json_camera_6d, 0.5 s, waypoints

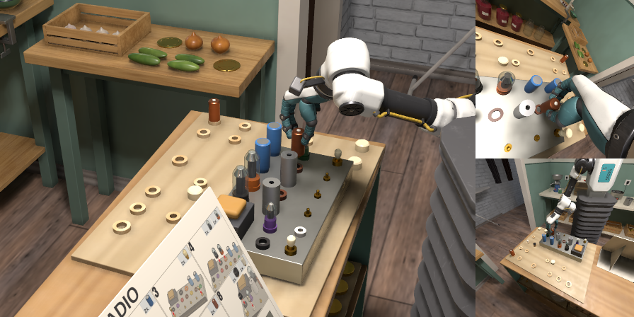R 123 -47 1454, 0 85 53, -58 -44 69, 20, tips 15 28 124, 23 64 125, 6 63 125, -10 43 56, -22 41 51. Base. Camera 882, 0 -85 -53
{"arm": {"position": [0.123, -0.047, 1.454], "rotation": [-0.816, 0.307, -0.491, -0.578, -0.436, 0.689], "gripper": 0.020, "thumb": [0.015, 0.028, 0.124], "index": [0.023, 0.064, 0.125], "middle": [0.006, 0.063, 0.125], "ring": [-0.010, 0.043, 0.056], "little": [-0.022, 0.041, 0.051]}, "base": [0.000, 0.000, 0.000]}

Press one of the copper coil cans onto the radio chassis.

{"arm": {"position": [0.124, -0.038, 1.460], "rotation": [-0.816, 0.307, -0.490, -0.578, -0.436, 0.689], "gripper": 0.005, "thumb": [0.018, 0.044, 0.119], "index": [0.022, 0.055, 0.122], "middle": [0.006, 0.056, 0.122], "ring": [-0.011, 0.043, 0.056], "little": [-0.022, 0.041, 0.051]}, "base": [0.000, 0.000, 0.000]}
